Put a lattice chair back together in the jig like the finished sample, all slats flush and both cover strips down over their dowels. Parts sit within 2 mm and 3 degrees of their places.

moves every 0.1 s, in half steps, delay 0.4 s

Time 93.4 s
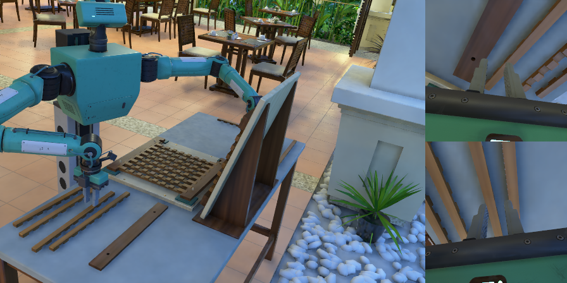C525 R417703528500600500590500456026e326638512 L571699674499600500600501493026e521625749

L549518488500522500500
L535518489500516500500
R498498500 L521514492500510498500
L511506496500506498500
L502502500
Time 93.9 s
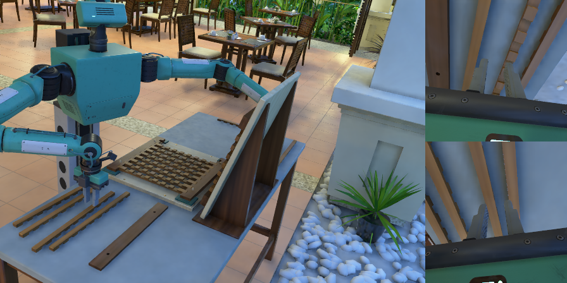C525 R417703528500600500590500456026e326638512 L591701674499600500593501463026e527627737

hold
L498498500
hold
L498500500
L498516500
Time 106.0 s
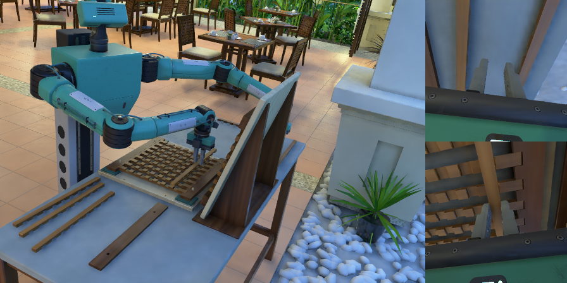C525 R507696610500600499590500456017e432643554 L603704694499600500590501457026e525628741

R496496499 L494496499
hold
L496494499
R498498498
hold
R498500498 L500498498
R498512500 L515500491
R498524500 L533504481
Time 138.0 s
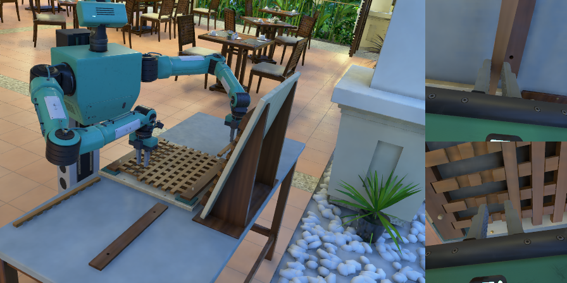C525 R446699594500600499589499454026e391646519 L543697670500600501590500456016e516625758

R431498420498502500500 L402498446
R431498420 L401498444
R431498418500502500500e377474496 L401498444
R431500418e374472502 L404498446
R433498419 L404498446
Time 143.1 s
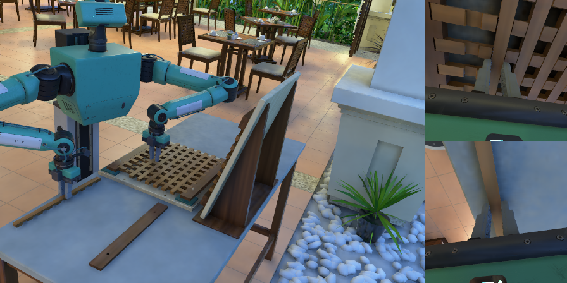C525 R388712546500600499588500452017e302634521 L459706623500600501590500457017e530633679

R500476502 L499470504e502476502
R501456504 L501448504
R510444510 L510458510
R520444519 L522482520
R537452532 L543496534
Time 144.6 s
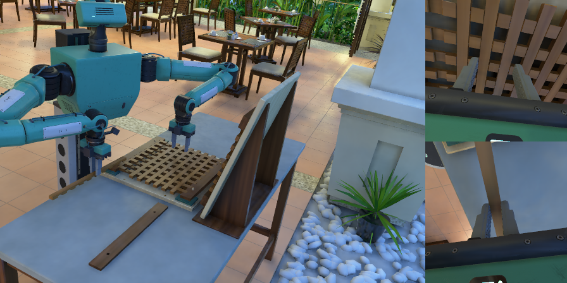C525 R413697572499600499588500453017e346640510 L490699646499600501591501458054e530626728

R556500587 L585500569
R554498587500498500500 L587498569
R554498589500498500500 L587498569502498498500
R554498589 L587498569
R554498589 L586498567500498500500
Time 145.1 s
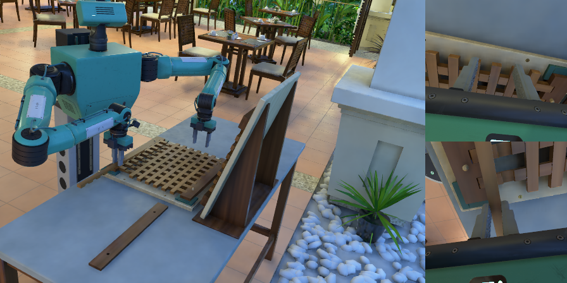C525 R429697595500600499589500454017e382646516 L513699664499600500591501460054e518626755

R552498588 L586496567500498500500
R551498586502498500500 L586496567
R548498576 L584498567502498498500
R543498565500498498500 L584498567
R532498549 L584496567500498498500
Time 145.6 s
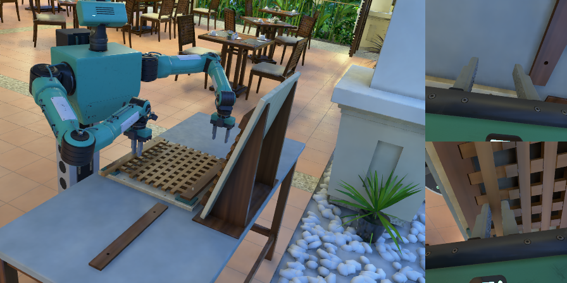C525 R444697618499600499589500455017e411650533 L536699682499600500592501461054e508626769

R523498534 L584498565500498500500
R514498520 L577504558
R506498511 L565512550502498498500
R501498504 L548516539
L534516528
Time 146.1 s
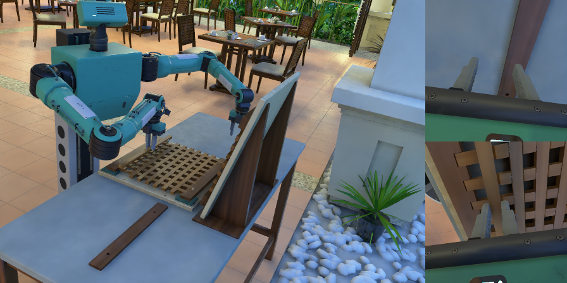C525 R454697633499600498590500456017e425650547 L559699700499600500593501462054e504626773

L520512517
L510508510
hold
hold
hold
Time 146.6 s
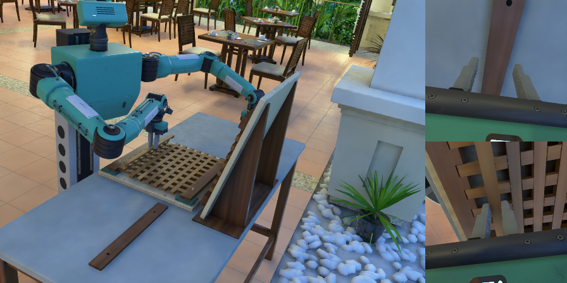C525 R456697635500600499590500456017e426651548 L571703709499600500593501463054e505627772

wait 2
R496498499 L495496497
R495500497
hold
L498496498
hold
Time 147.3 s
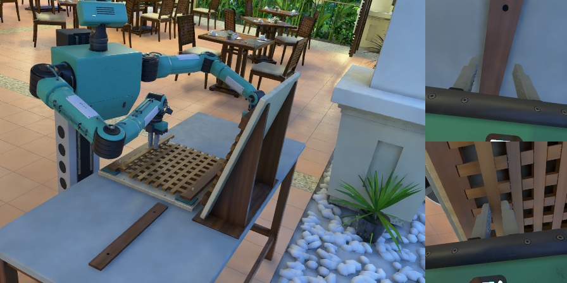C525 R456697635500600499590500456017e426651548 L572704710500600500593500463054e505627772

L498498498
R498508500 L488502480
R496520501 L479508457
R496526501 L477518443
R498524498 L477524447
R498520500 L483532467
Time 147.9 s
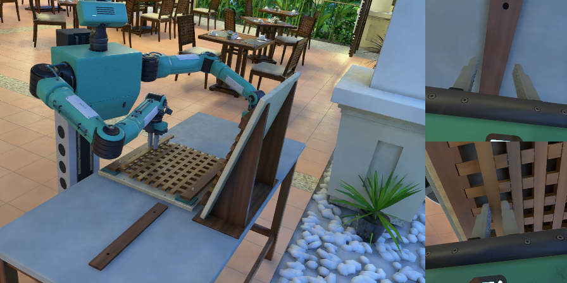C525 R455697635500600499590500456017e426651548 L571704709500600500593500463054e506627771

R498514500 L491534485
R498510500 L495526497
R498508498 L496514501
R496506499
hold
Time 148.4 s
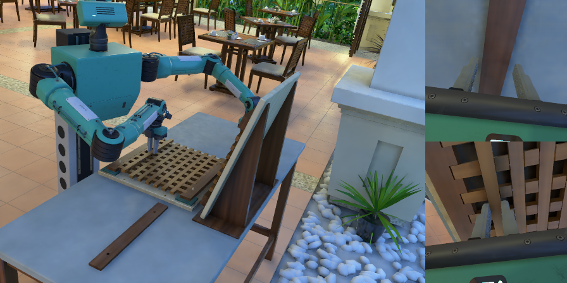C525 R455704635500600499590500456017e425654548 L567711698500600501593501463054e510628766

hold
L498498500500500500479
hold
hold
hold
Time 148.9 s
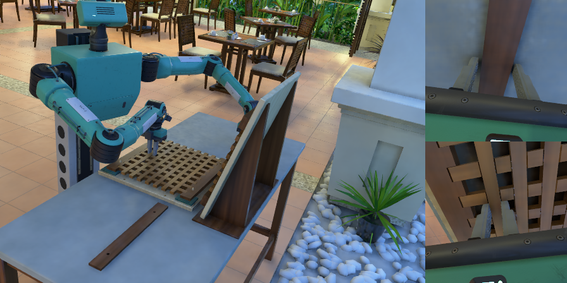C525 R455705635500600499590500456017e424655548 L567714698500600500593500463054e510629766

hold
hold
R498502500
R498504500500500500510
R498504500500500500509
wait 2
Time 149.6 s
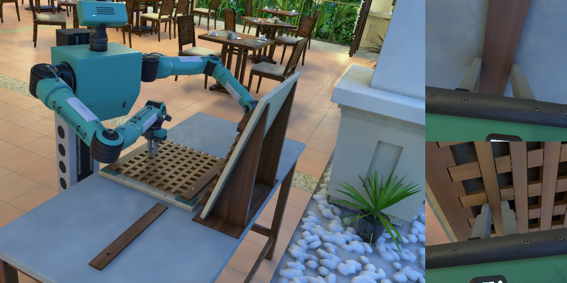C525 R455706635500600499590500456017e424655548 L567714698500600500593500463044e510629766

R498494500 L498494498
R498470500 L498474498
R497448496 L497450496
R497458486 L492436489
R497482472 L484436479
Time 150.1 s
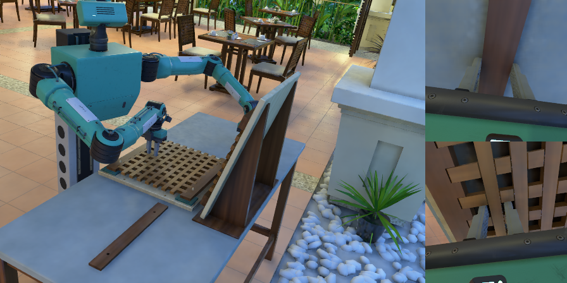C525 R455706635500600499590500456026e424655548 L567714698500600500593501463044e510629766

R500498449 L475446458
R503500430500498500529 L468460439
R505500409 L461478424500502500500
R504500397 L454490413e534498457
R503500391 L449496408500502500500e537498448
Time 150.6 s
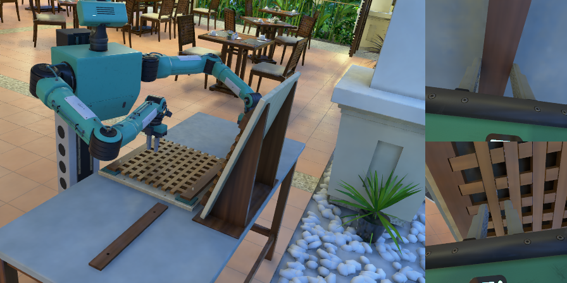C525 R456699629500600499590500456026e422651544 L564700693500600500593500463044e510627766

R503498391 L449496408500502500500e538496444
R505498391 L452498410e537504438
R505498391 L451496408498502500500e536502436
R505500391 L451498408498504500500
R505498391 L451496408500504500500
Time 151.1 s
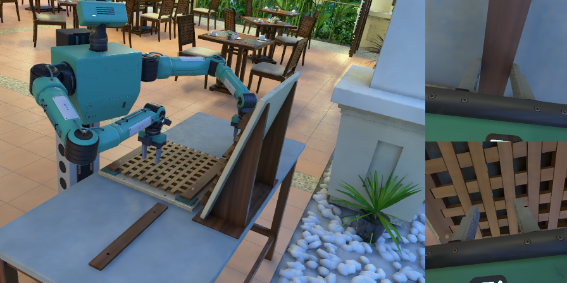C525 R457699603499600499590500457055e404648528 L553698671500600501592500462044e518627755

R505500391 L449498408
R503500391 L449496408500502500500
R503498391 L452496410
R505498391 L452496410498502500500
R505498391e458484486 L451498408e521500408
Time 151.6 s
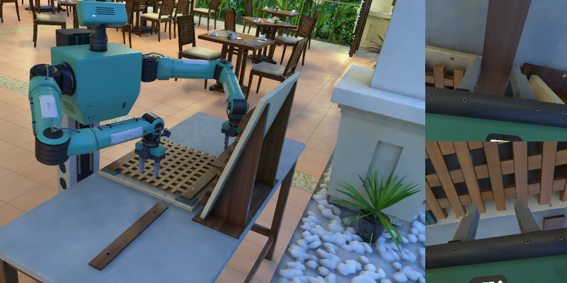C525 R459699574499600499590500457055e387644517 L541698647500600501592501460044e527628737

R503500391 L451498408500502500500
R505498391 L451496408500502500500
R505500393500498500500 L450496412500504500500
R505504403 L456496419
R503510420 L462498432
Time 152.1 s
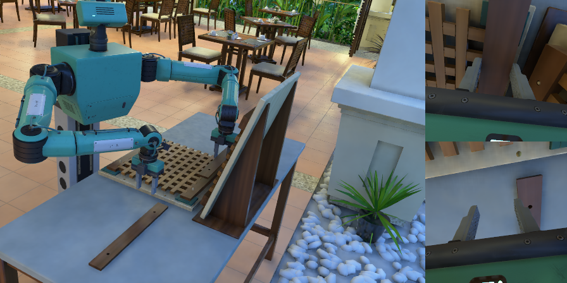C525 R461699546499600500590500457055e374641513 L530698623499600501591501459044e532628714

R500512439 L472500449
R502512457 L481500465
R501508473 L488500478
R502504487 L492498489
R499502496 L495498497
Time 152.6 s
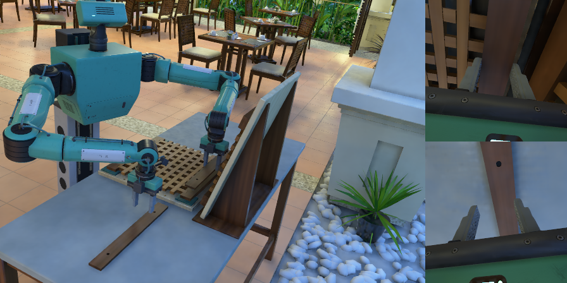C525 R462701522499600500591501458055e370641512 L519698603499600501590501457044e533630694

L498498500
R498498502
hold
hold
hold
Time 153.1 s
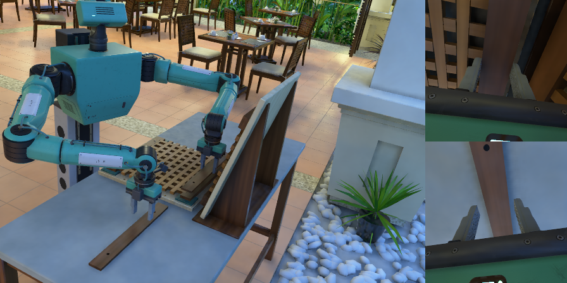C525 R462703518499600500590500457055e370641512 L518698600499600501590501457044e532630690

L499498504
R501496504
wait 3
R487506476 L498506502
R475514454e481498496 L500514502
R471522445 L500516500e499506496
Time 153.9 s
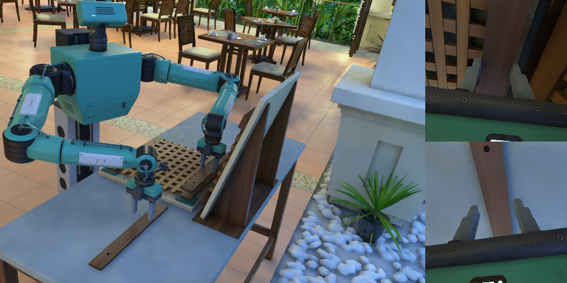C525 R463703519499600500590500457055e370641512 L518698600499600501590501457044e532630691

R476526452 L498514500500502498500e499504496
R484532472 L498514500e499504494
R492534491 L498516502e499506496
R498526500
R500512502
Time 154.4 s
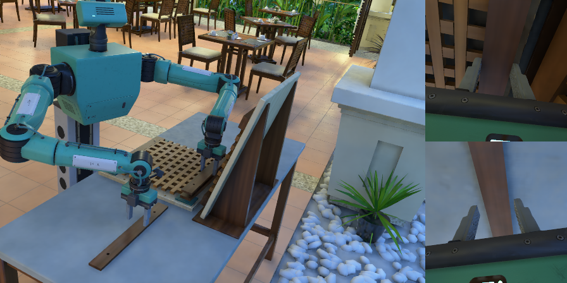C525 R459706510499600500590500457055e366641511 L518701600499600501590501457044e532631690

R498502502
L498498502
R498498500
R498498500500500500479
hold
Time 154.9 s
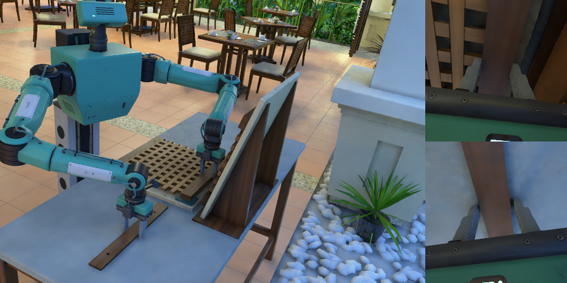C525 R457713507499600500590500457055e365644511 L518704600500600501590500456044e532632690

hold
hold
hold
hold
L498502500
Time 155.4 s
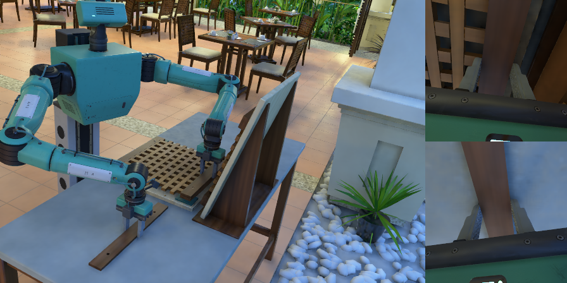C525 R457713507499600500590500457045e365644511 L518704600500600501590500456044e532632690

L498506500500500500510
L498504502500500500508
R500498502
hold
R500494502 L498494502
R498476502 L498470500
R499454504 L500446500
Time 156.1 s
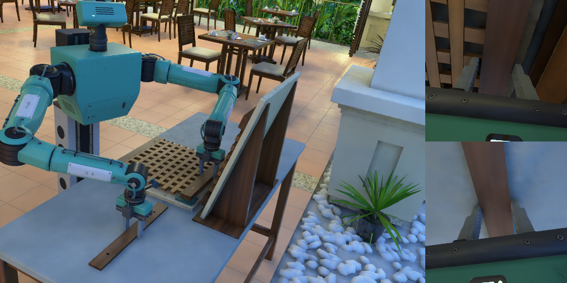C525 R457713507499600500590500457045e365644511 L518705600500600501590500456052e532633690

R497442515 L498444502
R494442530 L499460506
R492452553 L499468516
R490462571 L498472529
R488476594500500500500 L494476552
R484490607e506500501 L494480573
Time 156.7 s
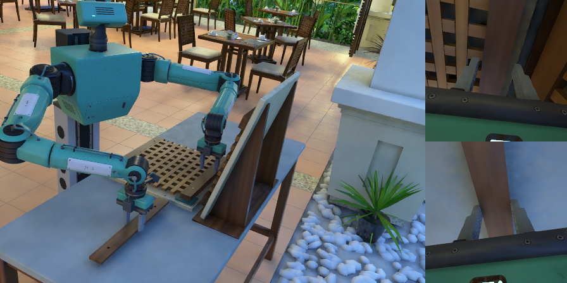C525 R457704509500600500590500457045e364640511 L518696600500600501590500456052e532628691

R484498613e513502502 L494488593
R484498613 L492496605
R484498615 L490500614
R484498615 L490500614
R484498613 L491500612e477496612
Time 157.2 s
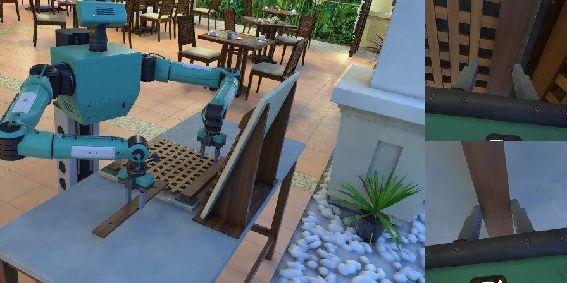C525 R454698530500600499590500457045e364639510 L517690612500600501590500456052e533626706

R483498611500502500500 L491500612500500500500e471494610
R483498611 L489498612
R483498611 L489498612
R485496611 L491498612
R483498611 L491500610
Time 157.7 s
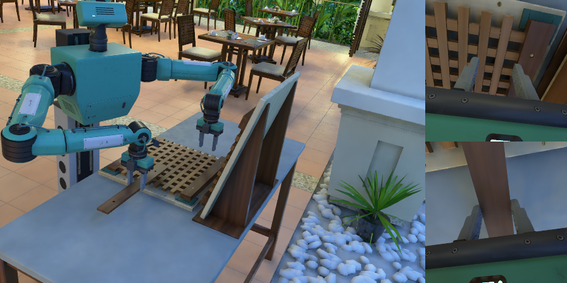C525 R450698560500600499590500457045e372642512 L515690641500600500590500456052e528625735

R483498611e576514532 L489500600
R483498609e579512538 L490498584
R483498609 L492498563
R483498611 L495498546
R483498611 L498498529
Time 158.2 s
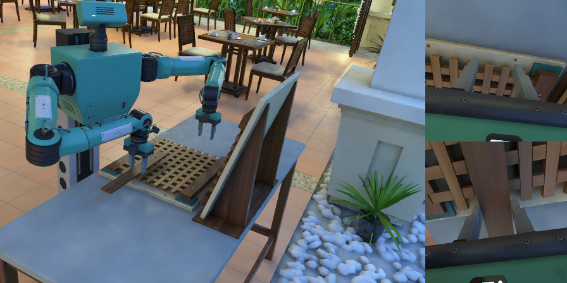C525 R447698589500600499590500456045e390646519 L513690670500600500590500456052e511626765

R482498607 L497498517
R483498599
R486498584
R488498563
R490498545
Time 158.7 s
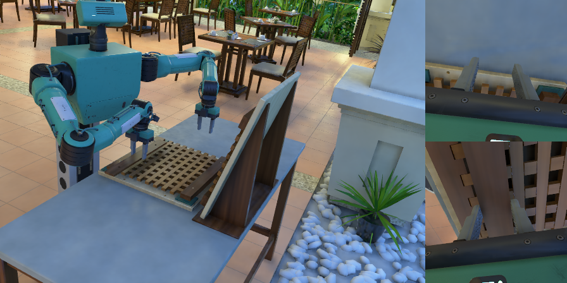C525 R443698618500600498590500456045e412651534 L512690683500600500590500456052e502626775

R493498528
R495498515
R497498507
hold
hold
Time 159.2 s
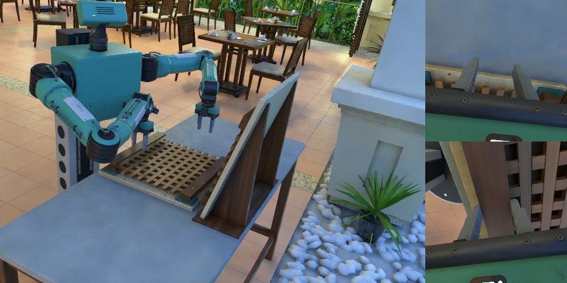C525 R440698636500600498590500456045e424654547 L511690683500600500590500456052e502626775

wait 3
R495500497
L496498499
hold
L498496498
hold
